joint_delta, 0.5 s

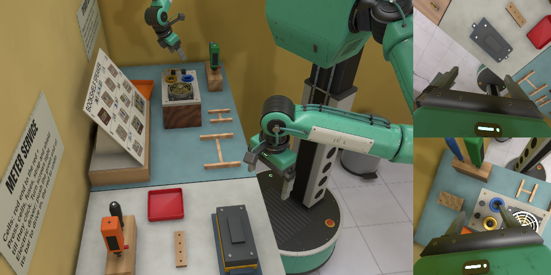R joints -14 102 -20 118 95 -77 25, 295 -516 242, -42 -1 -91, 1 100 -1, 80. L joints 58 53 -61 108 73 -98 49, 550 290 291, 0 0 -100, 0 -100 0, 110. Torso joints 821. Base. Camera 1040 686 963, -45 -61 -65, -80 61 -1

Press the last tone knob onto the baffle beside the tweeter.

R561571454579553525534499 L501500500500501499500500 B500500500
